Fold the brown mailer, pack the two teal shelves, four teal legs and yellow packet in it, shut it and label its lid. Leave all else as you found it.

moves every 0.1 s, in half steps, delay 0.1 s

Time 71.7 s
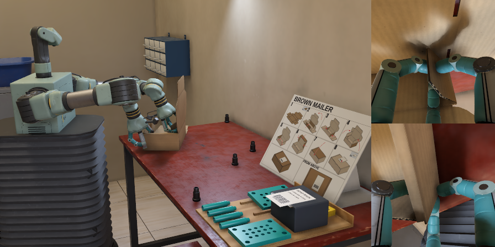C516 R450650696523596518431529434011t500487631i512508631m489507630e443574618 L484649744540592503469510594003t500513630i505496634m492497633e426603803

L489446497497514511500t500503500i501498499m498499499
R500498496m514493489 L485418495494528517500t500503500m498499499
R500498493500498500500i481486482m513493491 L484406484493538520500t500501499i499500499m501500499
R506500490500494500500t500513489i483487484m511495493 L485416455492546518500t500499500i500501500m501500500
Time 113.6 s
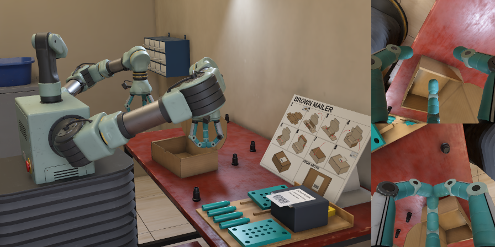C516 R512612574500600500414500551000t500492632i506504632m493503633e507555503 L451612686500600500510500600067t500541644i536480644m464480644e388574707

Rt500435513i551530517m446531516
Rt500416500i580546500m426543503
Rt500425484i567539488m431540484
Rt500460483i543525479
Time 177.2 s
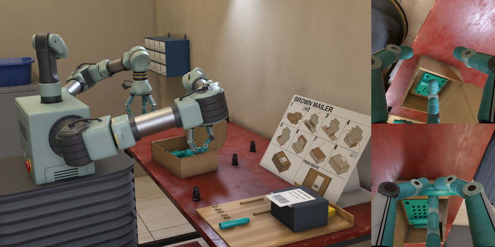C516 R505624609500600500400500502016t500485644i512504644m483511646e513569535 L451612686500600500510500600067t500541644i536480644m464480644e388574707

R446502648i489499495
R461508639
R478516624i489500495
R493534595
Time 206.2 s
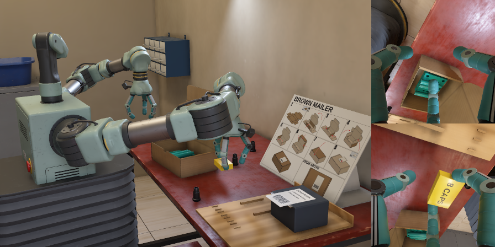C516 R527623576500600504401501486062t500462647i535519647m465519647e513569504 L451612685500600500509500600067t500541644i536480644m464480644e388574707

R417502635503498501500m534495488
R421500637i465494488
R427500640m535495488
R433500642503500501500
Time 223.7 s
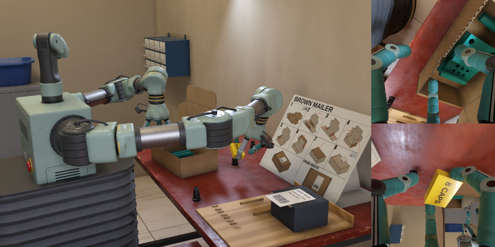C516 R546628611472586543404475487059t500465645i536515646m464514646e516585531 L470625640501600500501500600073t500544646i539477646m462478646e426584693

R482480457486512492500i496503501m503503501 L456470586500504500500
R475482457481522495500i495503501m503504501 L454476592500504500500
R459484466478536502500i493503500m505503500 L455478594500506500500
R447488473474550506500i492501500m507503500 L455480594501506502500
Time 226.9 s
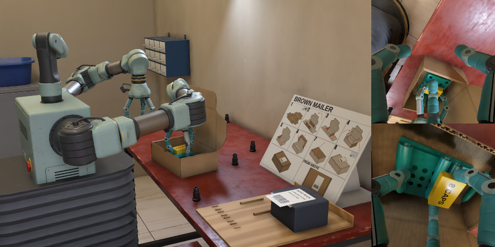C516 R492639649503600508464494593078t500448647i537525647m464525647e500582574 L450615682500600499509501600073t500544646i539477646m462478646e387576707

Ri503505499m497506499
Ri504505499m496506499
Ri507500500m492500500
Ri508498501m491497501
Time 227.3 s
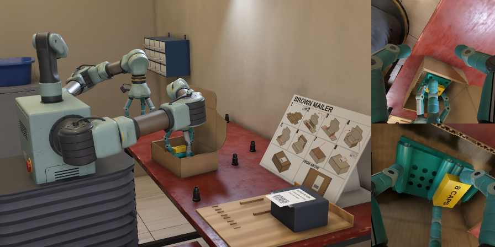C516 R492639649503600508464494593090t500444647i540532645m460533646e500582574 L450615682500600499509501600073t500544646i539477646m462478646e387576707

Ri507496501m493496501
hold
Rm498499500
Ri501500500
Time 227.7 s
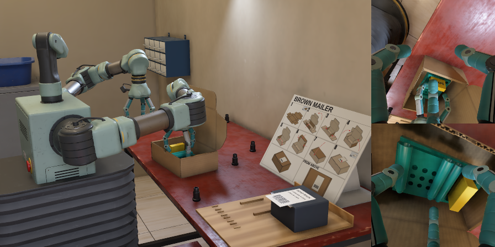C516 R492639649503600508464494593095t500444647i548528646m453529647e500582574 L450615682500600499509501600073t500544646i539477646m462478646e387576707

hold
R500496496
R500490496
R500480496
R498462497
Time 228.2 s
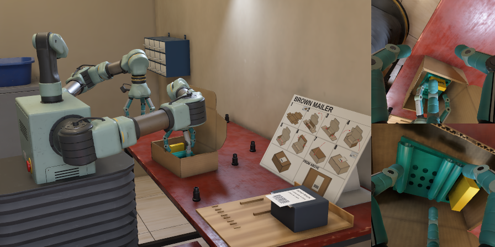C516 R493638649503600508464494593096t500444647i548528646m452528647e500581574 L450615682500600499509501600073t500544646i539477646m462478646e387576707

R499448498
R499440498e491472505
R499442498
R498460497
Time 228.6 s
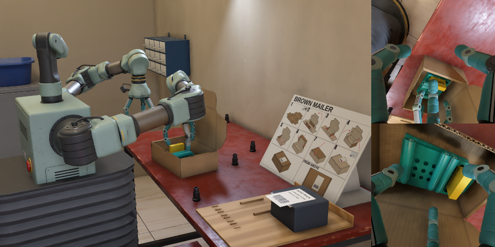C516 R492629649503600508464494593096t500444647i548528646m452528647e499576574 L450615682500600499509501600073t500544646i539477646m462478646e387576707

R498476497
R498492497
hold
hold
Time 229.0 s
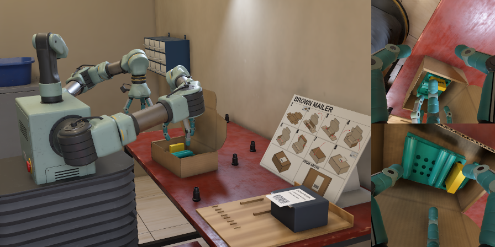C516 R492626649503600508464494593096t500444647i548528646m452528647e499574574 L450615682500600499509501600073t500544646i539477646m462478646e387576707

hold
hold
R500498496
R501498495 L500496496
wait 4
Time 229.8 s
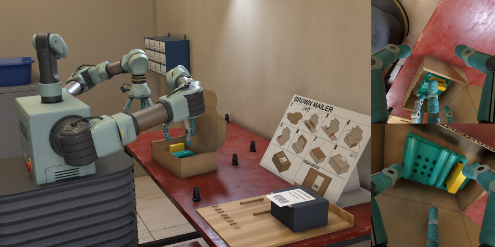C516 R493626648503600508464494593096t500444647i548528646m452528647e499574574 L450615682500600499509501600073t500544646i539477646m462478646e387576707

R501496490501496502500t500502500i496498500m503498500
R504496479503492501500t500506500i492495500m508495500
R509492460504482502500t500501500i499499500m501499500
R515490443506474503500t500505500i494497500m506496500
R518488429508468505500t500503500i498499500m502499500
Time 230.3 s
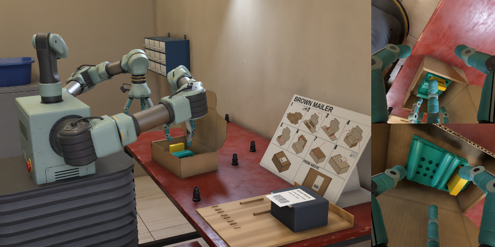C516 R494626645502600509458492591087t500447647i544525647m456526647e501575571 L450615682500600499509501600073t500544646i539477646m462478646e387576707

R522488422509464504500t500502500i496498500m504498500
R523490421509458504500t500506499i491495499m509495499 L501498490
R527490424511452503500t500505500i496497500m504497500 L505502481
R534492424513444502500t500505500i496497500m504497500 L513508462500498500500
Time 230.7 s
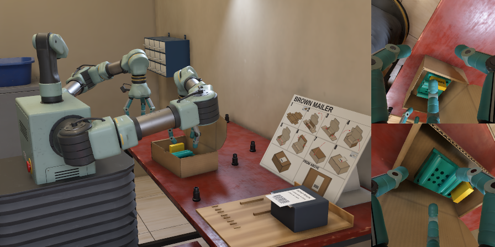C516 R498624631496599515437486576071t500454646i536521646m463521646e510576552 L450615681500600499508501600073t500544646i539477646m462478646e388576707

R540494426516436500500t500505500i496498500m504498500 L521512446
R545496427519430496500t500505500i496498500m504498500 L526516434500496500500
R546496429520428495500t500508500i496498500m504498500 L529516427500494500500
R548496428522426494500t500505500i496498500m504498500 L528518425500494500500
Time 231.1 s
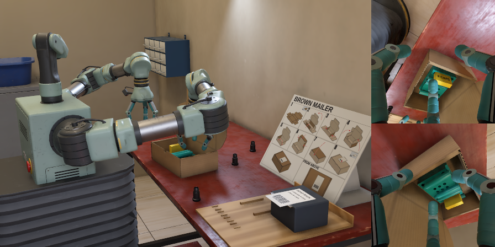C516 R504624620491597522415481549063t500459646i533519646m466520646e514577540 L454617673500600500507500600073t500544646i539477646m462478646e394577706

R548496428523426491500t500505500i496498500m504498500 L530518424500494500500e572522481
R553496429524430490500t500505500i496498500m504498500 L530520424500494500500e575524477
R559496431522436490500i496498500m504498500 L530518424500494500500e577526473
R578496436517448490500t500504500i497498500m504498500 L530518424500494500500
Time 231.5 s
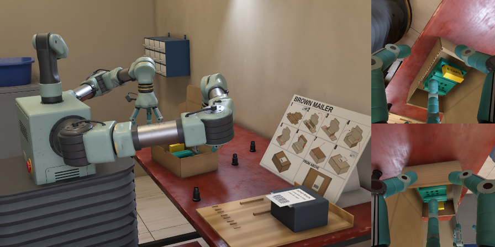C516 R513623609484594530402481507052t500466646i529517646m470517646e516580524 L459621660500600500503500600073t500544646i539477646m462478646e405580703

R594498443514462492500t500502500m502498500 L531518426
R606504468511478498500t500505499i493496498m507496498 L532518428
R607512500513490506500t500501500i499499500m501499500 L536518430
R600520536514500512500t500505499i494496498m506496498 L535516433
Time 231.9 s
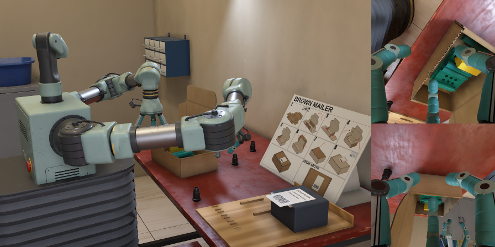C516 R529624600480592534402485484042t500470646i524514645m475514646e516581515 L465624648500600500501500600073t500544646i539477646m462478646e417584698

R590524558517506518500t500499501i502501501m498501501 L533514439
R567520558515508517500 L524510451
R545514545512508512500 L516506465
R521506525506504506500i502501501 L507502480
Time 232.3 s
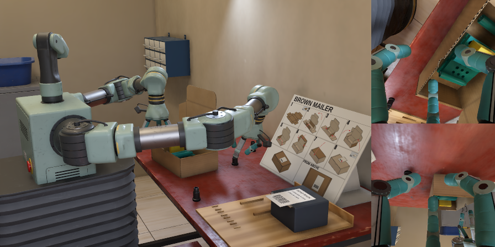C516 R544628609472586542404476485042t500470647i525514646m475514646e517584527 L470627638500600500501500600073t500544646i539477646m462478646e428586691

hold
hold
hold
hold
hold
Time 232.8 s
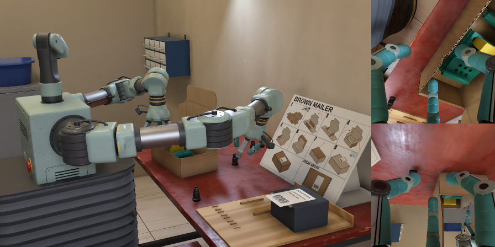C516 R546628611471585544404475485044t500470647i526515647m474515646e516585532 L471627636500600500501500600073t500544646i539477646m462478646e430587690

L498498501
R497496502 L497498502
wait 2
R496498500
hold
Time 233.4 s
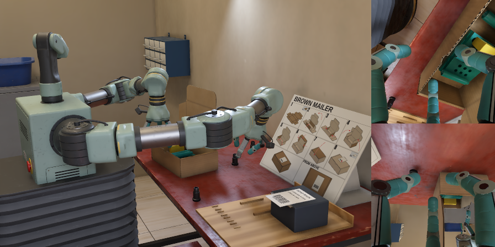C516 R546628612471585544404475485044t500470647i526515647m474515646e516585533 L471627637500600500501500600073t500544646i539477646m462478646e430587690

hold
L500514500
R494498501 L501530502
R483498522 L501542502
R469496542 L500542500
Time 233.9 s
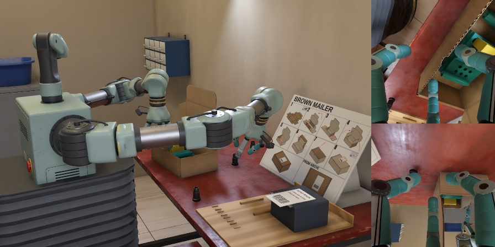C516 R545628612471585544404475485044t500470647i526515647m474515646e516585533 L471630637500600500501500600073t500544646i539477646m462478646e430590690

R455496554500502500500 L497534499
R447496548498506501500 L496532500
R442498520498514504500
R438500493497520506500 Lm499500502
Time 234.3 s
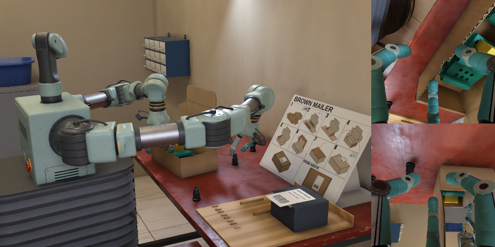C516 R539628619471585544404475486044t500470647i526515647m474515646e516586536 L471633637502600501501499600073t500545646i539477646m462478645e429591690

R435498476496526509500 Lt500501502
R430498476494528513500 Lm499500503
R427496487492530514500 Lm498500503
R424496501490530518500m500504501 Lm498500503
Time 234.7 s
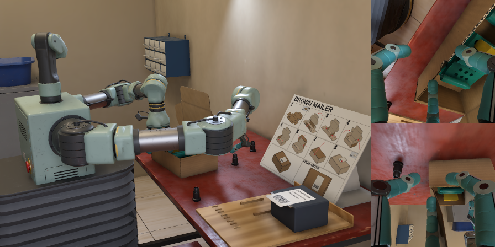C516 R529628617474585546404471500043t500470647i526515647m474512646e517588526 L471633637503600502501498600073t500545646i539477646m462478645e429591690

R425496514491532519500 Lt500501502
R427496526489532520500m499507502 Lm497500503
R433494540489534520500m498508501 Lm497500503
R440494552488534519500m498509501
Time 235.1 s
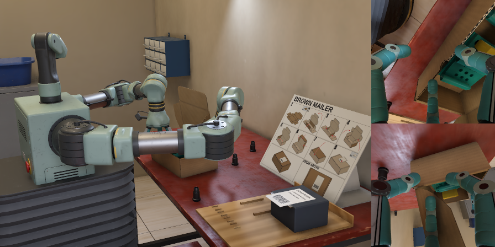C516 R517627618474585546410461521043t500470647i526515647m474510646e517590523 L471633637503600502500498600073t500545647i539477646m462478646e429591690

R452494561488534519500m498509501 Lm496499503
R465494567488534519500 L497532502497500506500
R484494567491534519500
R501494564491532517500 Lm496498503
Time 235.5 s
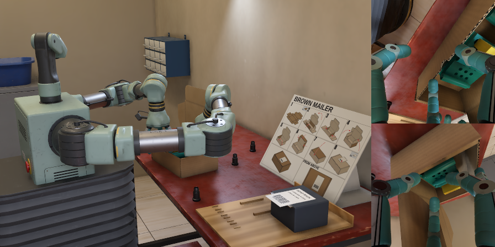C516 R508626628474585546423453543045t500470647i526515647m475519647e516590535 L472633637503600502500498600073t500545647i539477646m462478646e429591690

R517494553494524513500m498501500 Lm495498503
R526496540495514508500
R525498527498508504500m498499500
R519498517498504501500m498498500 Lm494498503
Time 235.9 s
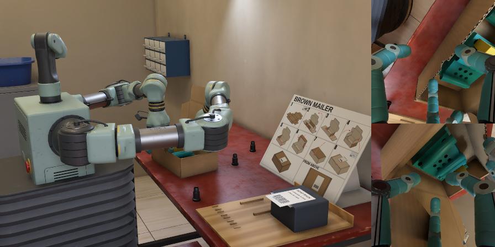C516 R510626637473585546433449555046t500470647i526515647m474520647e515589542 L472633637504600501500499600072t500545647i539477646m462478647e429591690

hold
R505498504m498497500 Lm494498502
Rm498497500 Lm493498502
Rm499496499 Lt500501500
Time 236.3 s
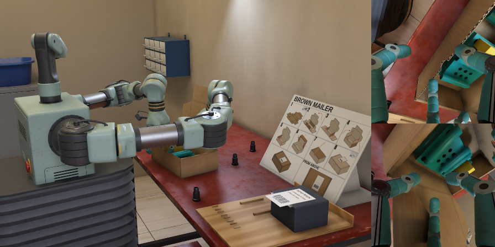C516 R512626638474585546434450556046t500470647i526515647m473518647e514589544 L472633637504600501500499600073t500545647i539477646m462478647e429591691

hold
Rm499497499 Lm493498502
Rm499498500
R500498496 Lt500501501m493497502
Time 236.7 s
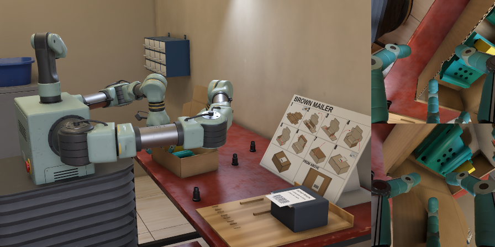C516 R512626639474585546434450556044t500470647i526515647m473515646e514589544 L472633637504600501500499600073t500545646i539477646m462478646e429591691

R493498488499500498500 Lm492497502
R481494476497500495500 L496526500
R465490460493500488500 L493514504
R451486445490498483500 L491498512497500506500t500500501i499501500m493498502
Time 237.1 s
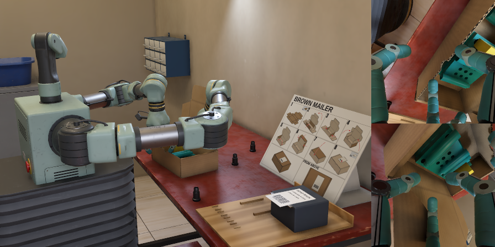C516 R510625636476586545433452556044t500470647i526515647m473514646e515588542 L472633637503600501501499600073t500545646i539477646m462478646e429591691

R443482434491498480500m500500501 L486482527496502505500
R435482434490496478500t500499500i501501500m499502501 L484470544494506501500t500499500i498502500m499501501
R431484438486496480500 L483466561494510497500t500494499i492505499m510506498
R425490456482494481500t500495500i504503500m496504500 L483472573491512493500t500491498i489506498m516508497
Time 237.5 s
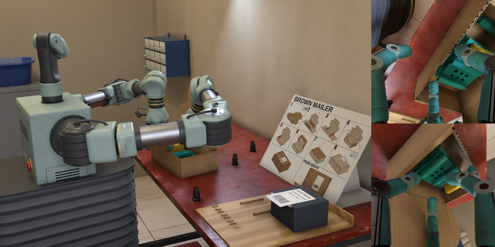C516 R500623624487591539427465558046t500469647i527515647m473515647e516582533 L470629643502600498504502600071t500543647i536479646m460477648e423588695

R423496483475490485500i504502500 L482480580490512492500t500496494i497501494m503501498
R417506509470488485500t500495500i505503500m496503500 L484484584489514490500i501499494m501500494
R417508528467486487500t500495500i505502500m496502500 L484484584489514490500t500501495i503499495
R420510538468486489500t500495500i505503500m496503500 L484484584491514489500t500497494i499501494m506503488
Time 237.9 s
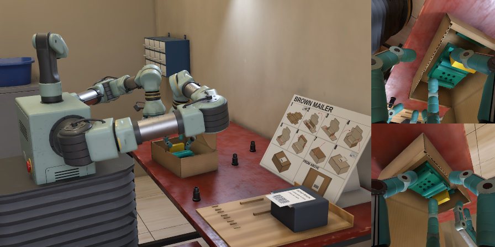C516 R488623622494596526421479558056t500464647i531518647m469518647e514576539 L468627655507599492511507599059t500538641i532482640m466481643e413588700

R426510548469486490500t500495500i505503500m495503500 L484486584492514491500i497502494m503502494
R433512556472486491500t500495500i504503500m495503500 L484488588493516492500t500496496i496502494m504502494
R441514562474488492500t500496500i504502500 L487492596494518494500t500499498i496502496m504502497
R453520558480490493500 L488494602497520495500t500493496i496502498
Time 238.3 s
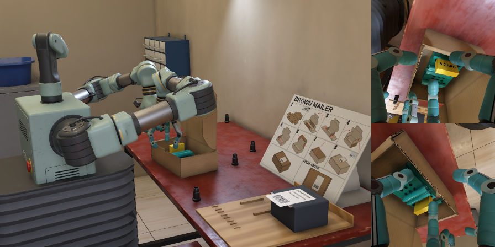C516 R476625631498600507416494554068t500458647i536521647m464521647e506569559 L465625670511598486520511597050t500534636i528484634m471483635e399588705

R469528539m498501500 L487496605498522497500t500493497i496502499m504502498
R485536518495496499500 L487498605498522497500t500491498i496502500m505503499
R497542502 L489498604498522497500i496502500m504503500
R501538497 L495498603500522496500t500495500i496502500m504503500
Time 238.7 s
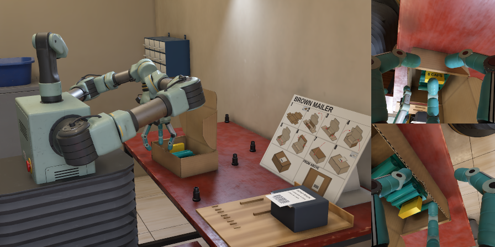C516 R471631637500600499414500551072t500456647i538522647m462522647e499568572 L463625689511598482533513594038t500526633i524486632m476486632e391586707

R498530497 L508502600500522496500t500496500i496503500m504502500
R498528497 L531508593501522497500i496503500m504502500
R500528496 L568520581499524498500t500498500i496503500m504502500
L593524568500524500500t500497500i496502500m504502500
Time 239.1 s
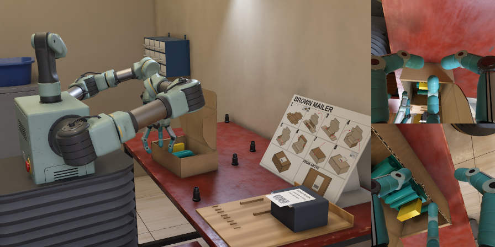C516 R471633637502600501414501550072t500455646i538522647m462521646e499570572 L465625706511597480545513588028t500521633i519489632m481489632e390584707

L599526553500522500500t500497500i496502500m504503500
L594522545502518499500t500496500i496502500m504503500
Rm498501502 L578520522498514497500t500501500i499500500m500501500
Rt500499501 L565514488490510492500t500498498i497502498m503502498
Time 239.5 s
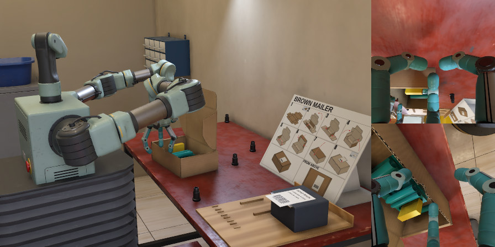C516 R471633637502600501414501551071t500456646i538522647m463522645e499570573 L483630716508597477556515581018t500518633i515491632m485492632e415582699

Rm498500503 L551512452485504490500t500498500i499501500m501500500
Rm497500503 L541510432481500488500t500498499i497502499m503501499
L519508431484494489500t500497498i495503497m506503497
L486504441489486493500t500501501i500500501m499500501
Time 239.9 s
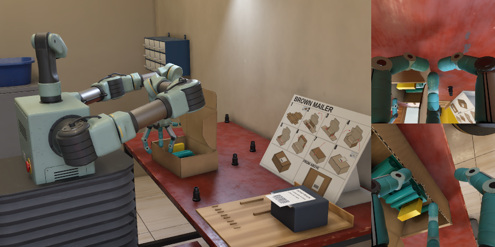C516 R471633637502600502414501551071t500456646i538522647m463522646e499570573 L490632706513594468559519579013t500516631i512493631m488493631e418586697

L457498451495476499500t500499500i499501500m501501500
Rt500499502m496501503e504522502 L442496453495470503500t500500501i503498502m497498502e415536536
L444496447495468508500
L453496440493466509500t500500501m498497502
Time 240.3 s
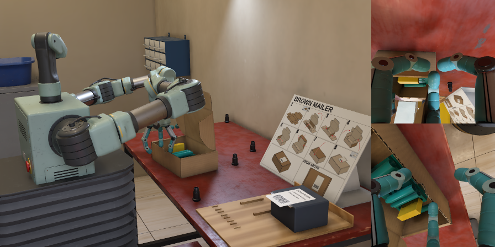C516 R471633637502600502414501551071t500456647i538522647m463522646e499570572 L484632699518593467548521585012t500515632i512493632m488494631e408590703

Rm495501503 L465496432493464511500
L477496425492464514500m498496502
L489496423492462514500
Rm494502502 L504496421492462514500m498496501
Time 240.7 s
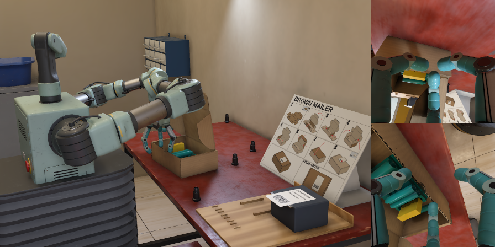C516 R471632637502600501414501551071t500456647i538522647m463521647e499570572 L477632689519593468527527593014t500516633i514492632m487494633e399595706

Rt500499500 L518496424492462514500m498495501
Rm493502502 L533494430492462514500
L546496440493462516500
Rm493503502 L557496455492462514500
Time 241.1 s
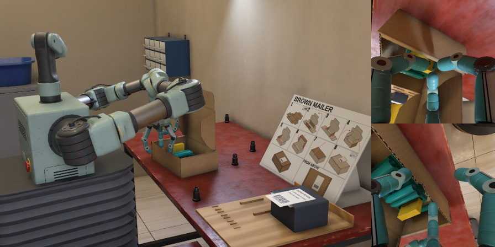C516 R471632637502600502414501550071t500456647i538522647m463521646e499570572 L481631675519593467499533594016t500516633i514492632m486490633e404597704

L558496473494468513500
L554496494496478509500m500500499
Rm493503502 L541496503499488505500m500501500
Rm492503502 L530498508m500502500
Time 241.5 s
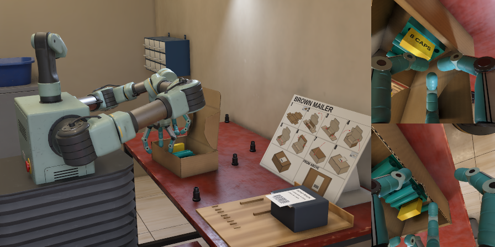C516 R471633637502600502414501550071t500456646i538522647m463522646e499570572 L489631672519593467483536592016t500516633i514492632m486490633e412597701

L517498506500498500500
L509498504500498500500m499502500
hold
hold
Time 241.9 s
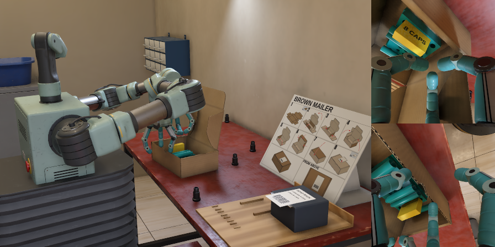C516 R471633637502600502414501550072t500456646i538522647m462522646e499570572 L492631673519593468482536592015t500516633i514492632m487491633e415596699

Rm492503502
hold
Rm491504503 L496498498500500500500m499502499
L485494495503502498500
Rt500498501 L463488489508504498500
L439480483513508495500
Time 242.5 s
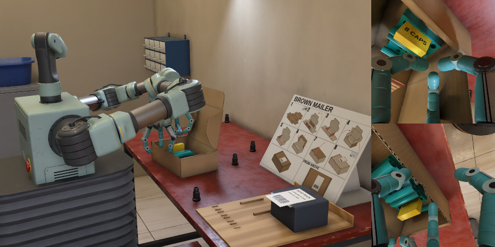C516 R471633637502600502414500550072t500456646i538522647m462522647e499570572 L490630673520593469483534592015t500516633i514492632m487493632e413596700

R499522494m491504502 L417474477519510493500m499500500
R501510490 L405472472521512492500
R508492482496500505500t500500501i499500500m496502501 L404468471524512493500t500499500i499500501m500499501
R517472469500500504500 L410460469524512493500m501499501
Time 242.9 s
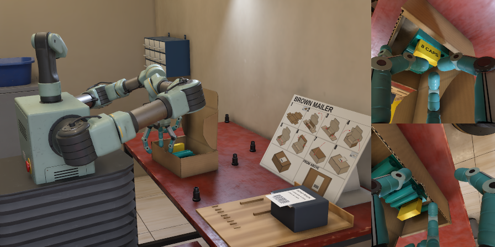C516 R471632637501600502413500550073t500456647i538522647m461522647e499570572 L477626670522595478489525596015t500516633i514492632m486493632e404595704

R533460453508498505500t500502500i498499500m501499500 L429438470524512493500i499501500m501499500
R547458438517496506500t500506498i493496498m509495498 L455408471524512493500t500497498i496503497m504502497
R559468426525492506500t500510498i489493498m514492497 L480384474525510495500t500495500i495503500m505502500
R565476420527492507500t500506500i496497500m505497500 L500370477525510495500i496502500
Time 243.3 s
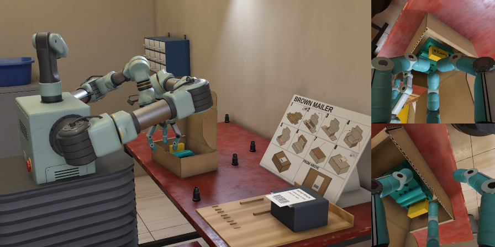C516 R477627630498600507413495549065t500459646i534520646m464521647e504568563 L466615666526596490497511599011t500513632i511494632m488493631e397588706

R570480422527492507500t500504501i497498501m504498501 L520368479522508498500t500500501i500500501m500500501
R573482427525492506500t500503501i498499501m503499501 L542368480518506503500t500498499i497502498m503502498
R583484440520490507500t500505500i496498500m504498500 L561372481513502506500t500499500i499500500m501501500
R595488453515490505500t500505500i496498500m505497500 L574376480511500507500t500499500
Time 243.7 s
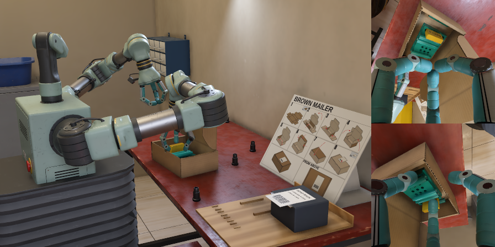C516 R491623616493597524411483542051t500467647i528516646m471517647e515573535 L472591662525597502501498600003t500510632i508495632m492495631e407565699

R608490467509490507500t500505500i496498500m504497500 L589396485509498507500
R615492474503492505500t500505500i496498500m504497500 L606424491508498505500
R618494479500490504500t500505500i491495500m509495500 L624454497
R616494488502488503500t500505500i496498500m505497500 L632476499501500502500
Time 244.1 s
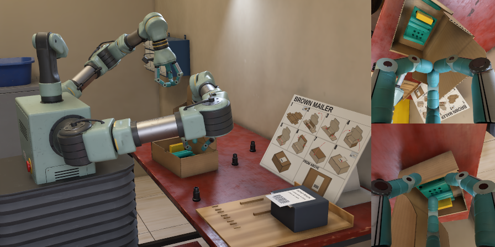C516 R510622611488596527409478536038t500473647i523513646m476514647e516575526 L489576661521598506501494600003t500510632i508495632m492495632e420550685

R606498503505480501500t500510500i491495500m510495500 L619490502
R589500524512470497500t500504499i497498499m504498499 L592496502500500500500
R570506547518460494500t500503500i498499500m503498500 L557498502
R557510566523454491500t500505500i496498500m505497500
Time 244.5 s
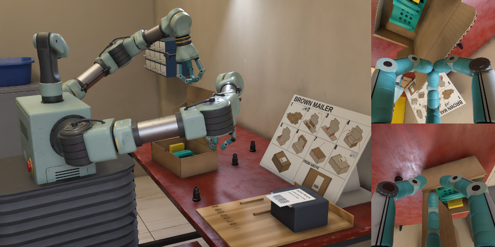C516 R527623614483594530405476520024t500480646i517510646m483510646e516576530 L507575661520598505501494600003t500510632i508495632m492495632e433547673

R549512576526452489500t500504500m504498500
R545514580528452488500t500505500m505497500
R534520582531452489500t500505500i496497500m505497500
R517530588537454492500i496498500
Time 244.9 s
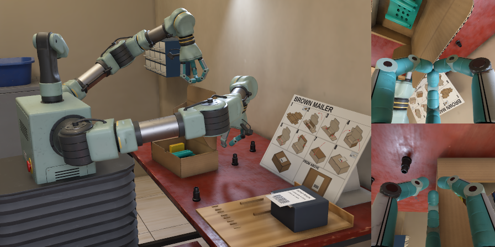C516 R535625628478589539403481489013t500485647i513508646m488507647e514580543 L508575661521598506501494600003t500510632i508495632m492495632e433547672

R494540592543458494500t500505500i496498500m505497500
R474548594549462497500t500505500i496498500m505497500
R462550585550468498500t500505500i496497500m505497500
R454548569550476506500t500505500i496497500m505497500
